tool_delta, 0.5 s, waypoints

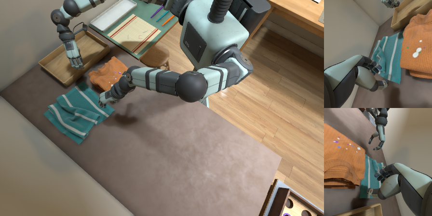R -364 688 505, 3 99 -10, 25 -10 -96, 34, tips 12 16 104, 18 63 105, 3 62 105, -10 63 102. L -211 730 313, -7 100 -2, 98 7 19, 33, tips 12 -16 104, 18 -62 105, 3 -62 105, -10 -63 102. Base. Camera 1616, 6 93 37, 100 -7 0

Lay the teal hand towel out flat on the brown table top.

R500500500500500500499t500500500i500500500m500500500r500501500 L495505503499500495500t500500500i500500500m500500500r500500500 B500500500
